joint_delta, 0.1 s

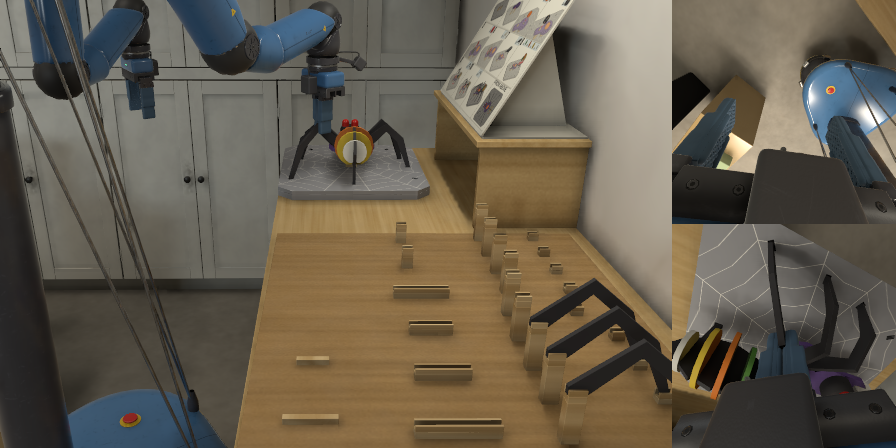R joints -29 31 68 0 -99 -154, 550 46 124, 0 0 -100, -6 100 0, 5. L joints 47 -10 123 0 -112 -47, 270 420 126, 0 1 -100, 0 -100 -1, 94. Torso joints 760. Base. Camera -185 -1131 470, 51 77 -38, 84 -55 1

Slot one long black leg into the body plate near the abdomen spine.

R500500499500500500517 B500500500
